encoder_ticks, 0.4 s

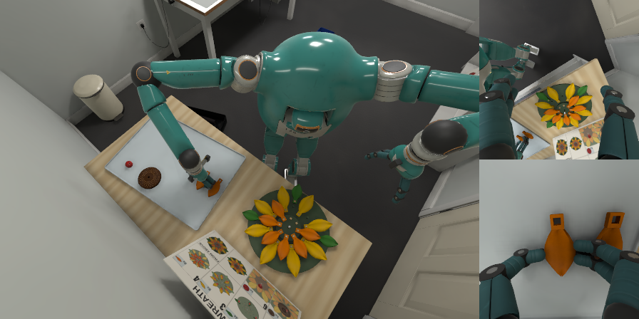R joints 82 100 -96 122 -98 54 156, 349 -403 784, 0 0 -100, 40 92 0, 38, tips 0 -28 129, 12 27 130, -12 28 130. L joints 120 86 -75 128 -64 93 90, 358 224 1059, 0 1 -100, 93 36 0, 126, tips 0 75 145, 12 -74 147, -12 -74 147. Torso joints 438. Base. Camera 651 -150 1711, -42 -10 -90, -13 99 -5
2982,3186,961,3439,936,2664,3827,38,0,-28,129,12,27,130,-12,28,130,3411,3028,1197,3500,1324,3108,3076,126,0,75,145,12,-74,147,-12,-74,147,438,0,0,2048

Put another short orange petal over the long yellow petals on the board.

3019,3210,997,3476,973,2726,3825,33,0,-25,129,12,25,130,-12,26,130,3411,3028,1197,3500,1324,3108,3075,126,0,75,145,12,-74,147,-12,-74,147,438,0,0,2048
